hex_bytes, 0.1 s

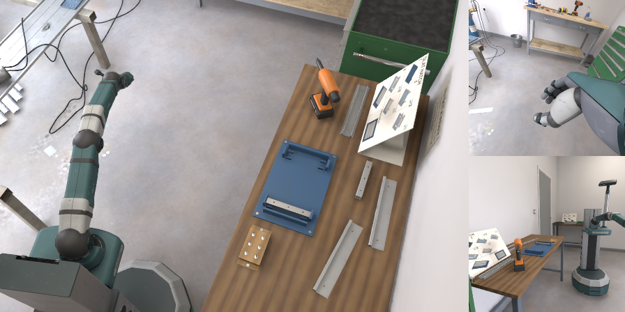R -571 1439 1288, -43 88 19, 60 12 79, 33, tips 15 23 125, 24 70 125, 7 70 125. Base. Camera 1542, -3 85 53, 100 3 0

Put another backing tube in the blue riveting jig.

800800800800800800A868008008008008008008008008008B37FC74C
